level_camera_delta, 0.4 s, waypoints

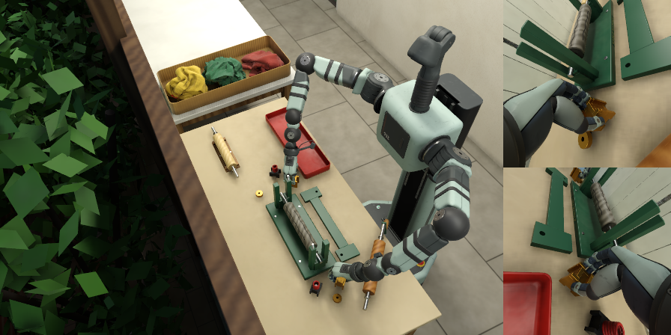R 51 1447 1071, 7 100 -3, -29 -1 -96, 27, tips 14 18 104, 19 58 105, 3 58 105, -10 58 102. L 190 1443 619, -3 100 -1, 88 3 -47, 27, tips 14 -14 104, 17 -54 105, 3 -54 106, -11 -53 102. Base. Camera 1487, -7 78 62, 100 9 0

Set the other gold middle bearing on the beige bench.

R500500502500500500502t500499500i500501500m500501500r500501500 L500499500500500500485t498471491i500517494m500511495r501505498 B500500500
